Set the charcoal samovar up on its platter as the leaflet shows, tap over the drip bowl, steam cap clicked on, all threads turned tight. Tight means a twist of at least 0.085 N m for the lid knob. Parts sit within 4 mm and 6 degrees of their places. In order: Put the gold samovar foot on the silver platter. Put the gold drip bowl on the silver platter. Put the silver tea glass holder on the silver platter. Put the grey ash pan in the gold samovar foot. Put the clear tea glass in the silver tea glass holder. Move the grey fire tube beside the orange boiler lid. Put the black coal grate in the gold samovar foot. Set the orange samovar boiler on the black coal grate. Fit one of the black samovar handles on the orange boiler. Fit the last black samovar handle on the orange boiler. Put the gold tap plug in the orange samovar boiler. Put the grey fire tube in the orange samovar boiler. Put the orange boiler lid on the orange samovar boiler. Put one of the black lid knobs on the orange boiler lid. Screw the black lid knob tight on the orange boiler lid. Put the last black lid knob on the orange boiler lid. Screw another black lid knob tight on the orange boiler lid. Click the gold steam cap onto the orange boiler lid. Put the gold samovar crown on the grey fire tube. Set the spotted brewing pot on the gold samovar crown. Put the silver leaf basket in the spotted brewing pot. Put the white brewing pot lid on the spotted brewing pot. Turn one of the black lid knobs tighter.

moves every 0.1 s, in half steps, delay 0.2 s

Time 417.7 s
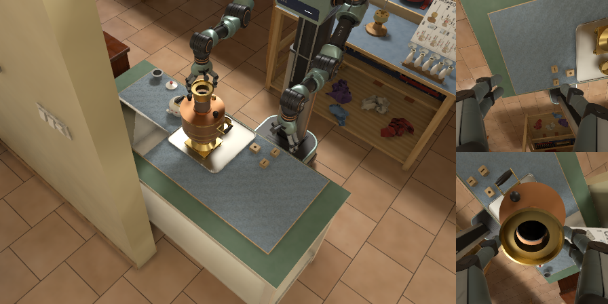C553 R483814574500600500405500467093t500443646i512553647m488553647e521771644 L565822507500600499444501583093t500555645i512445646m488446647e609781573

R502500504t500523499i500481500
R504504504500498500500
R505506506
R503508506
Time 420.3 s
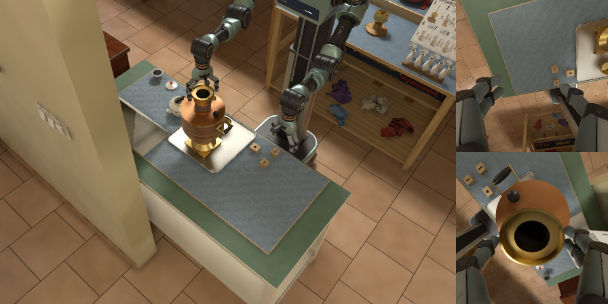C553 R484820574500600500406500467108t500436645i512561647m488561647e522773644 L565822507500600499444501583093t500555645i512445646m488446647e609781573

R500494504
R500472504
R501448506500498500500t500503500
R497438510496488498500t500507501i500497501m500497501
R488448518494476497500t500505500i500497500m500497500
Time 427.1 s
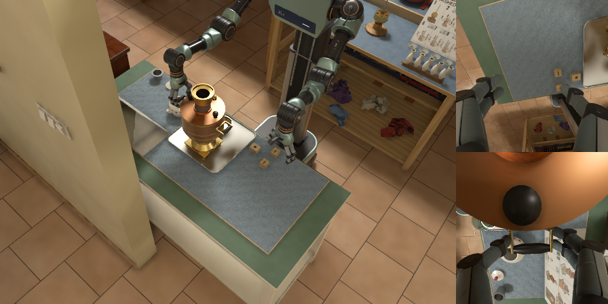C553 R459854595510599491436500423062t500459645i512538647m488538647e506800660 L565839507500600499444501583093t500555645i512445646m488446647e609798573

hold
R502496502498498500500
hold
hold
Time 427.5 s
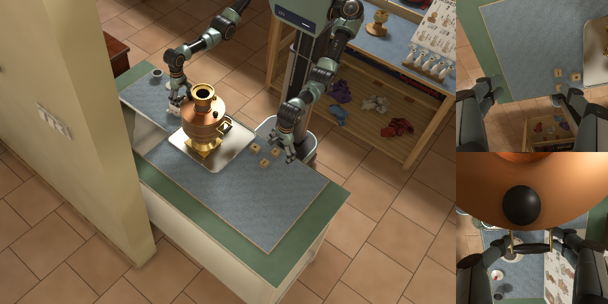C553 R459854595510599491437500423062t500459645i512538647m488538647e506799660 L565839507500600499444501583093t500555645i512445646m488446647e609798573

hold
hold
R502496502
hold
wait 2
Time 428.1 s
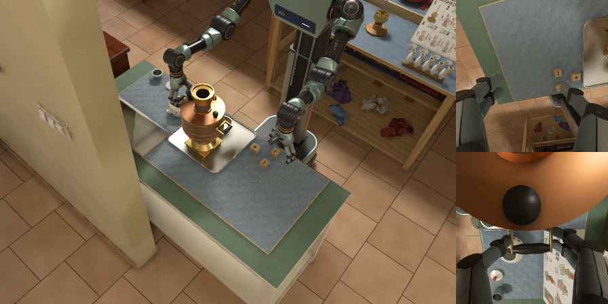C553 R459854595511599491437500423062t500459645i512538647m488538647e506799660 L565839507500600499444501583093t500555645i512445646m488446647e609798573

Rt500512499i500489499m500489499
Rt500501500i500499500m500499500
Rt500499500i500501500m500501500
Rt500498500i500503500m500503500
Rt500497500i500504500m500504500
Rt500495500i500507500m500507500
R502496504
Rt500498500
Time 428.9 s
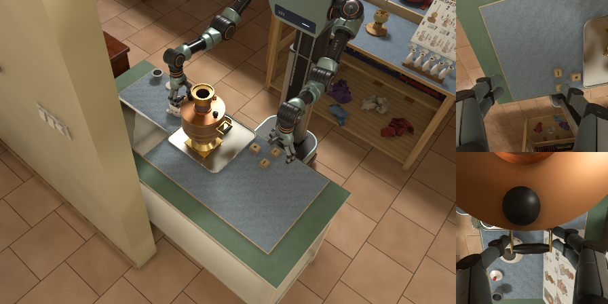C553 R459854595511599491437500422072t500454646i512543647m488543647e506799660 L565839507500600499444501583093t500555645i512445646m488446647e609798573

hold
R502498504t500501500
R500484504
R499460506
R499444508498506498500t500499500i500502500m500502500
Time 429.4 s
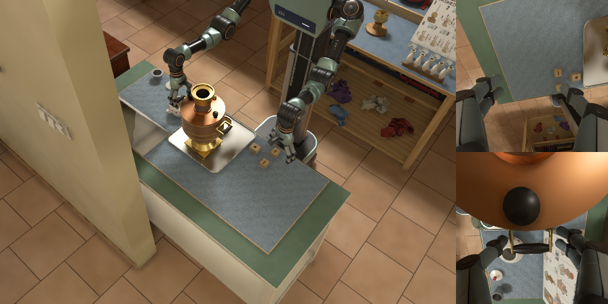C553 R459854595511599491437500422077t500452646i512546647m488546647e506799660 L565839507500600499444501583093t500555645i512445646m488446647e609798573

R501444508495518494500
R501446508493530493500t500496500i500504500m500504500
R501450512489538491500
R505472524485546490500t500494500i500505500m500505500
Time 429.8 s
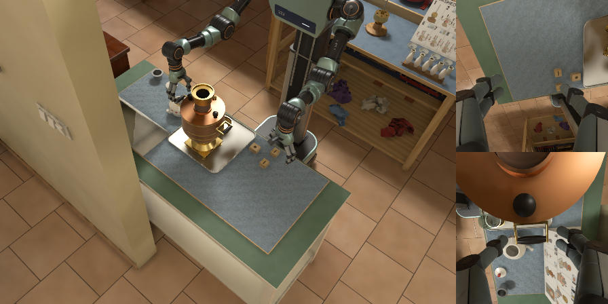C553 R458843595512599488430499429079t500452646i512548647m488548647e504799661 L565839507500600499444501583093t500555645i512445646m488446647e609798573

R509504539483550490500t500496500
R512534553481550494500t500494500i500506500m500506500
R513552561479552494500
R515556561479552494500t500494500i500506500m500506500
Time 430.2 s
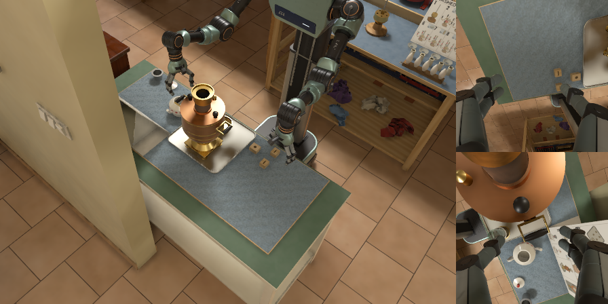C553 R459839599512596475412498453089t500446646i512552647m488552647e505808669 L565839507500600499444501583093t500555645i512445646m488446647e609798573

R515558563479552494500
R515558561479552496500t500495500i500506500m500506500
R515556559482550498500
R517560560482552502500t500494500i500506500m500506500
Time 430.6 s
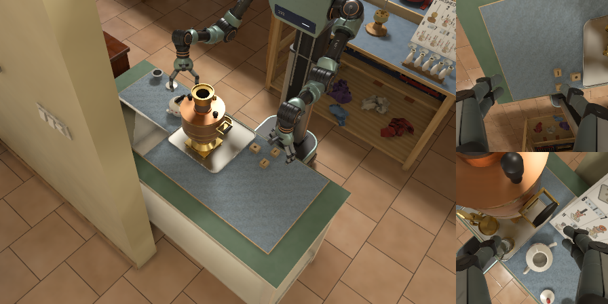C553 R462852614499590456400497496102t500440646i512559647m488559647e513828699 L565839507500600499444501583093t500555645i512445646m488446647e609798573

R517558558481550506500
R519556556481550508500t500494500i500505500m500505500
R517556556483550508500
R517556556483550510500t500495500i500505500m500505500
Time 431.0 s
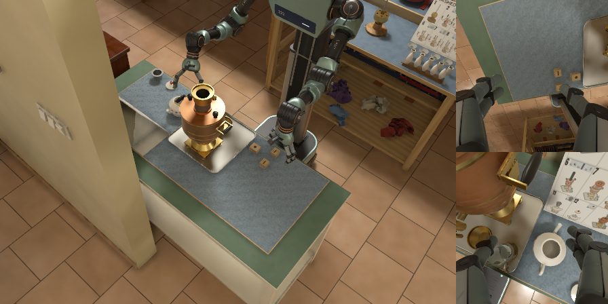C553 R464865626478582447406497535115t500433646i512566647m488566647e527835721 L565839507500600499444501583093t500555645i512445646m488446647e609798573

R516556552483550512500
R516550549485546510500t500497500i500504500m500504500
R513542541487538510500t500498500
R510534533491532507500t500498500i500502500m500502500
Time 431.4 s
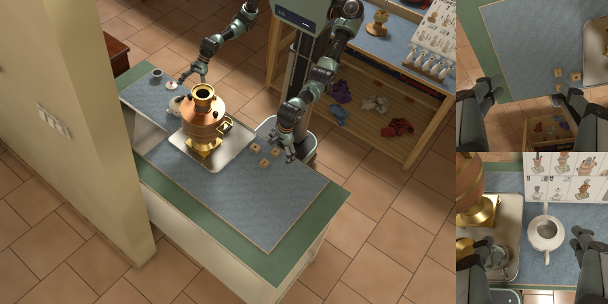C553 R467876637456574450423498564126t500428646i512571647m488571647e541837730 L565839507500600499444501583093t500555645i512445646m488446647e609798573

R509526525493524505500
R506514515496514504500
R503506510498506502500
hold
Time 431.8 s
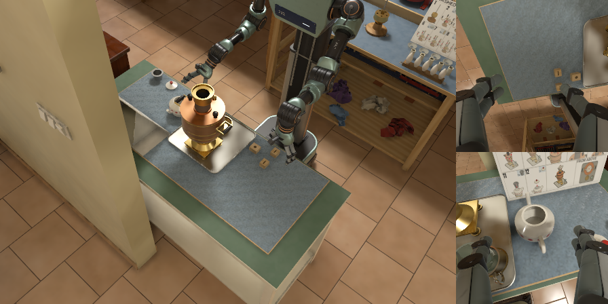C553 R469884645440568457442500581126t500425646i512574647m488574647e554838732 L565839507500600499444501583093t500555645i512445646m488446647e609797573

hold
hold
hold
hold
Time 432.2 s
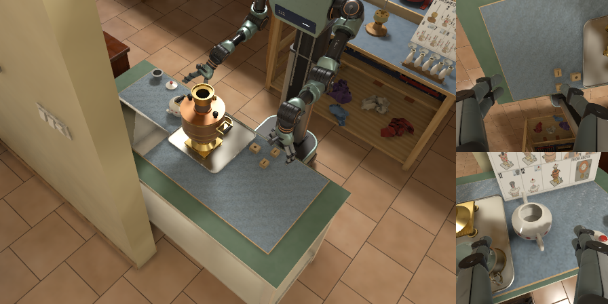C553 R469885645439567457443500582126t500425646i512574647m488574647e554837732 L565839507500600499444501583093t500555645i512445646m488446647e608797573

R500500500
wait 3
R485514492
R470530481
R463538476
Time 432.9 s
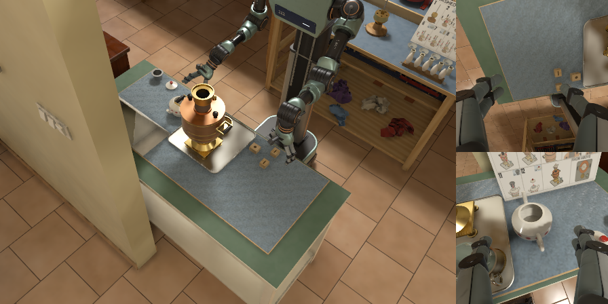C553 R468885645439567457443500582126t500425646i512574647m488574647e554838732 L565839507500600499444501583093t500555645i512445646m488446647e609797573

R463540478
R463540478
R465538478
R471532479
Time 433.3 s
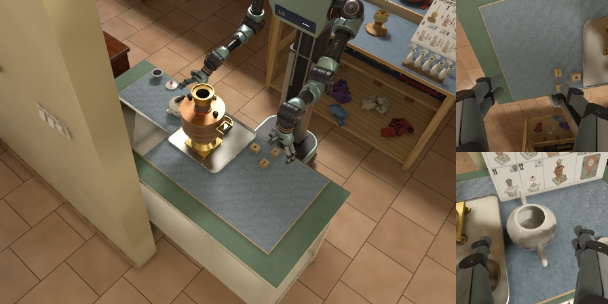C553 R460894639439567457443500582126t500425646i512574647m488574647e546839722 L565839507500600499444501583093t500555645i512445646m488446647e609797573

R476526483
R481520488
R485516492
hold
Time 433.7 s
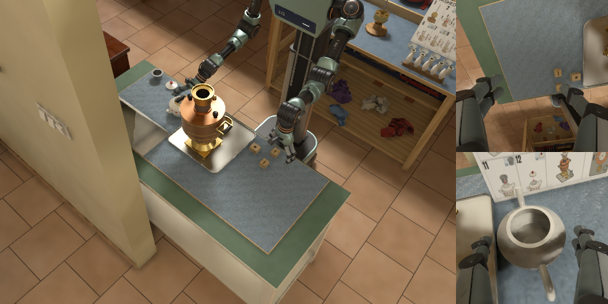C553 R453901635439567457443500582126t500425646i512574647m488574647e540839715 L565839507500600499444501583093t500555645i512445646m488446647e609798573

hold
R502498502
Rt500504500i500496500m500496500
Rt500512500i500488500m500488500
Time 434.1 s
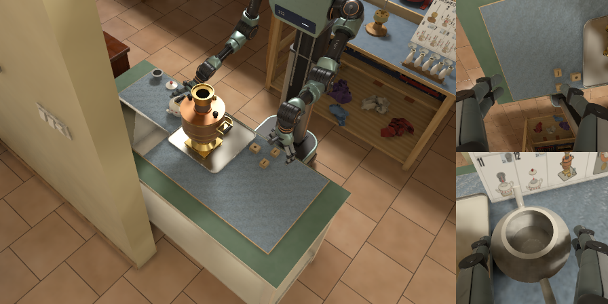C553 R452903634439567457443500582126t500425646i512574647m488574647e539839714 L565839507500600499444501583093t500555645i512445646m488446647e609798573

hold
Rt500510499i500490499m500490499
Rt500504500i500490500m500490500
Rt500500501i500499500m500498500
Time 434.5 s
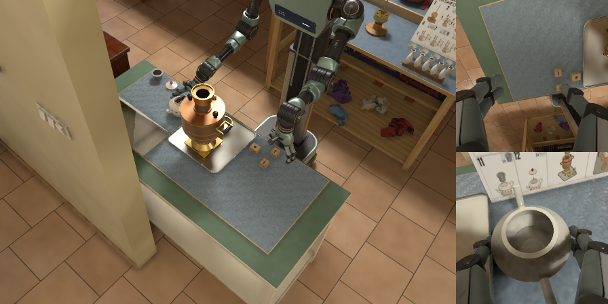C553 R452903634439567457443500582110t500436646i512563647m488562647e539839714 L565839507500600499444501583093t500555645i512445646m488446647e609798573

Rt500511503i500492502m500492502
Rt500524504i500485503m500484503
Rt500526503i500482502m500482502
Rt500527501i500479500m500478500
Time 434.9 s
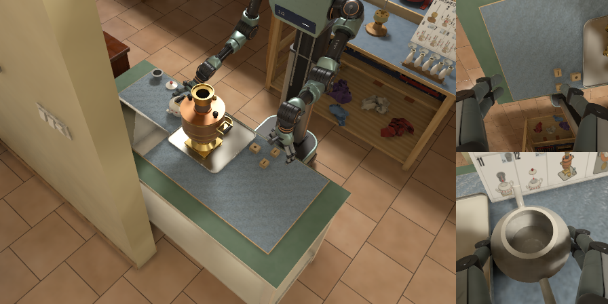C553 R452903634439567457443500582106t500436646i512559647m488560647e539839714 L565839507500600499444501583093t500555645i512445646m488446647e609798573

Rt500528500i500478500
hold
Rm500478501
R500494502
R500478502
R498456500
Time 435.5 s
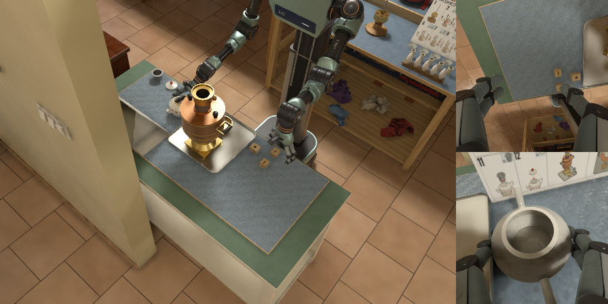C553 R452903634439567457443500582104t500438646i512559647m488559647e539839714 L565839507500600499444501583093t500555645i512445646m488446647e609798573

R488434497498496500500
R479418494498494500500
R477402491498490500500
R484396488496486498500
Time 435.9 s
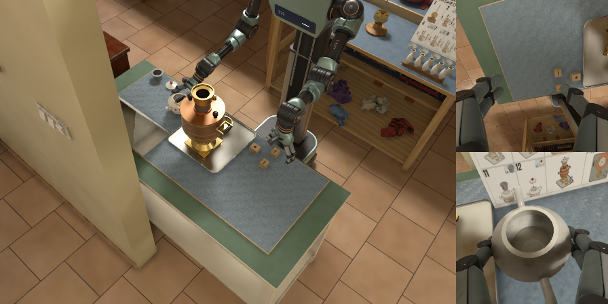C553 R450893633440567456441501581104t500438646i512559647m488559647e537838717 L565839507500600499444501583093t500555645i512445646m488446647e609798573

R496390484496480498500
R508390481498476498500
R520394480498474500500
R529396476500472500500
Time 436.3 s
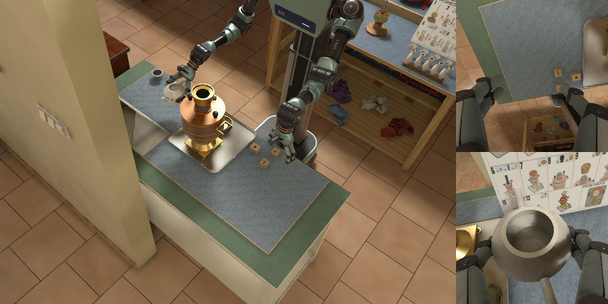C553 R447874630445566449434503575104t500438646i512559647m488559647e531836721 L565839507500600499444501583093t500555645i512445646m488446647e609798573

R535400474502470498500
R539400471502468498500
R538402465502468500500
R536404460504466500500
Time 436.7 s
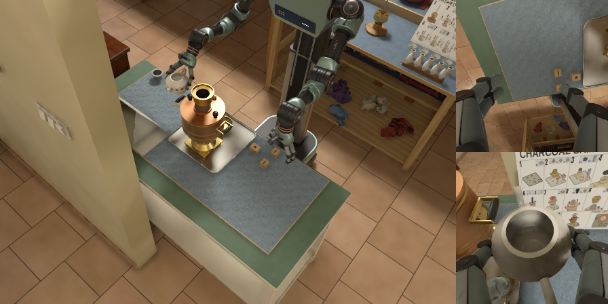C553 R454849624460567438418503557104t500438646i512559647m488559647e520832723 L565839507500600499444501583093t500555645i512445646m488446647e609798573

R531406452504466500500
R528404444502466500500
R525410439500466498500
R523414437500464500500
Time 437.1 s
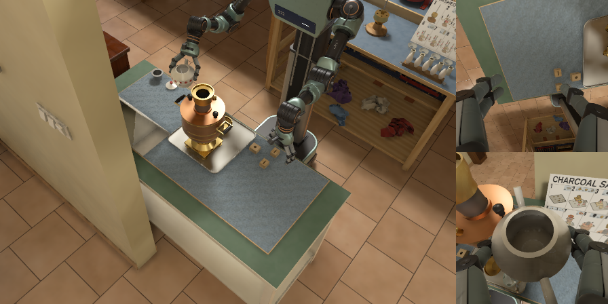C553 R461829614476569432406502534104t500438646i512559647m488559647e512828709 L565839507500600499444501583093t500555645i512445646m488446647e609798573

R521416435498462502500
R522418433498460500500
R524428429498454500500
R525446425498450502500
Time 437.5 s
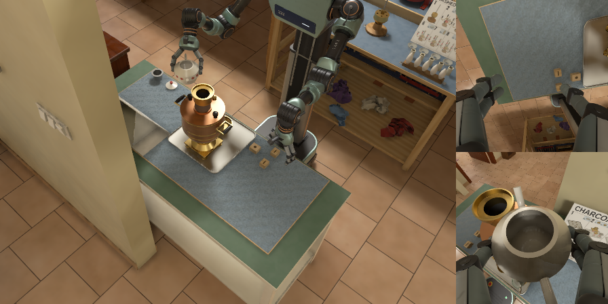C553 R466811600496569428400502507104t500438646i512559647m488559647e505820688 L565839507500600499444501583093t500555645i512445646m488446647e609798573

R532472430500450502500
R541490435500448500500
R544506449498452500500
R542514463496462500500
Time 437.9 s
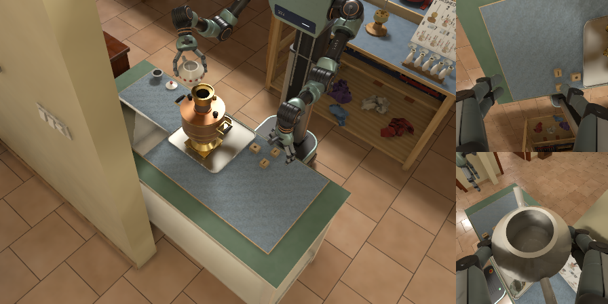C553 R473802583523569432405501469104t500438646i512559647m488559647e504807670 L565839507500600499444501583093t500555645i512445646m488446647e609798573

R535514476496472500500
R525508487498482500500
R513502494498490500500
hold
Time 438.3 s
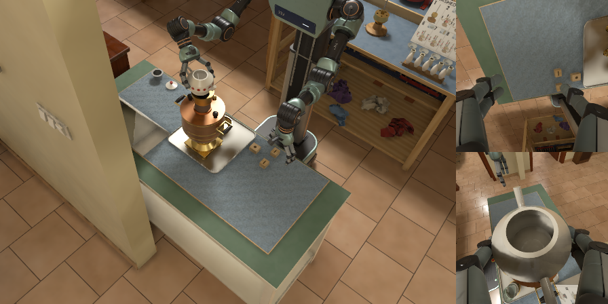C553 R482806575541568439417501445104t500438646i512559647m488559647e506803663 L565839507500600499444501583093t500555645i512445646m488446647e609798573

hold
hold
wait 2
R503496506
hold
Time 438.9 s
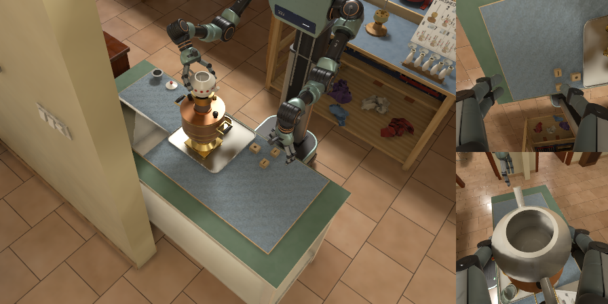C553 R483806574543568440418500443104t500438646i512559647m488559647e506802663 L565839507500600499444501583093t500555645i512445646m488446647e609798573

hold
hold
R501502506498500498500
R501504508496500496500
R501502508498500496500
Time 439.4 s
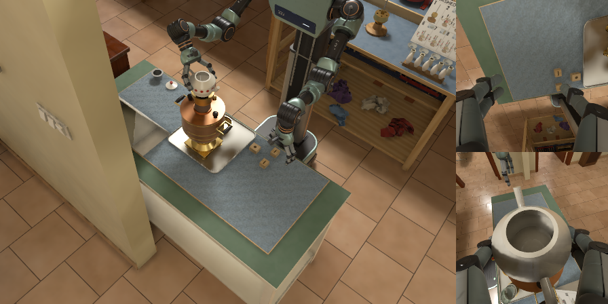C553 R483806575543567440418500443104t500438646i512559647m488559647e506803664 L565839507500600499444501583093t500555645i512445646m488446647e609798573

hold
hold
hold
hold
